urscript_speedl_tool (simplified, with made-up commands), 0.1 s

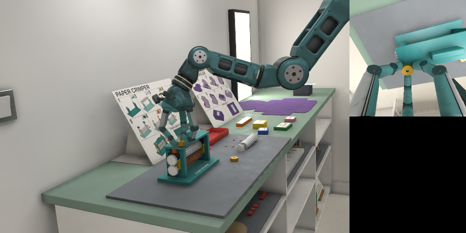R -1 280 1054, 1 100 0, 95 0 30, 27, tips 0 -22 152, 18 11 152, -19 11 151. Base. Camera 1277, -1 19 98, 100 7 0

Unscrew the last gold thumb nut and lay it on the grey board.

speedl(in_tool([-0.004, -0.001, -0.002, -0.02, -0.03, -0.46]), a=5)
rq_move(222)
set_thumb([0.000, 0.049, -0.017])
set_index([-0.049, -0.030, -0.024])
set_middle([0.058, -0.038, -0.024])
set_base([0.000, 0.000, 0.00])
